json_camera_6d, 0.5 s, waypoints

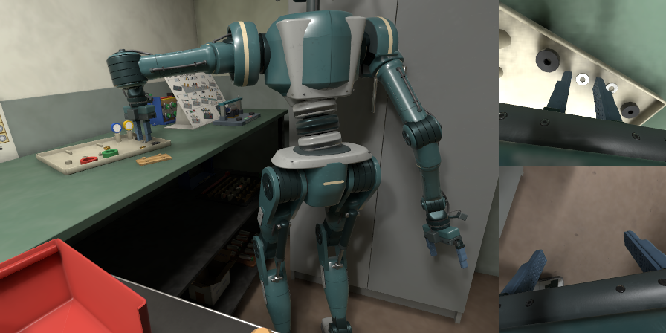R 697 322 1027, 31 95 10, 22 3 -98, 110. L -398 -109 1102, 5 94 34, 92 9 -39, 31. Base. Camera 1181, -5 -94 -34
{"right": {"position": [0.697, 0.322, 1.027], "rotation": [0.926, -0.323, 0.195, 0.217, 0.031, -0.976], "gripper": 0.110}, "left": {"position": [-0.398, -0.109, 1.102], "rotation": [0.400, -0.331, 0.855, 0.915, 0.090, -0.393], "gripper": 0.031}, "base": [0.000, 0.000, 0.000]}

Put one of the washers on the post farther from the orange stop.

{"right": {"position": [0.697, 0.322, 1.026], "rotation": [0.926, -0.323, 0.195, 0.217, 0.031, -0.976], "gripper": 0.110}, "left": {"position": [-0.398, -0.102, 1.105], "rotation": [0.400, -0.332, 0.854, 0.915, 0.093, -0.392], "gripper": 0.013}, "base": [0.000, 0.000, 0.000]}
